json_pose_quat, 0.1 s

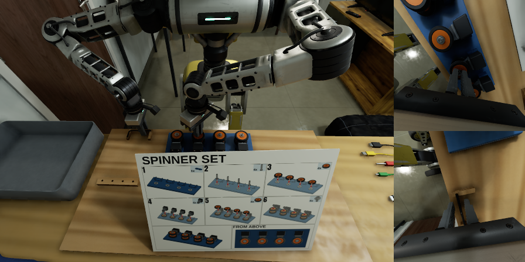R 253 -289 30, 0 0 -100, 100 1 0, 24. L 301 -62 82, -1 -1 -100, 76 -65 0, 9. Base. Camera 701 -24 593, -62 -6 -78, -5 100 -4
{"right": {"position": [0.253, -0.289, 0.030], "rotation": [0.000, -0.704, -0.710, 0.000], "gripper": 0.024}, "left": {"position": [0.301, -0.062, 0.082], "rotation": [0.004, 0.907, 0.421, -0.007], "gripper": 0.009}, "base": [0.000, 0.000, 0.000]}

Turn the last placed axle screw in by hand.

{"left": {"position": [0.302, -0.062, 0.082], "rotation": [0.004, 0.985, 0.172, -0.008], "gripper": 0.006}}
